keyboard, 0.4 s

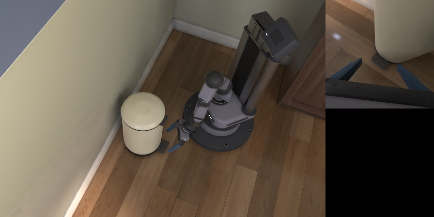R 149 1832 924, -49 87 -3, -5 1 100, 128. Camera 1967, 5 85 53, 100 -6 0

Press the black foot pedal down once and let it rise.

esc
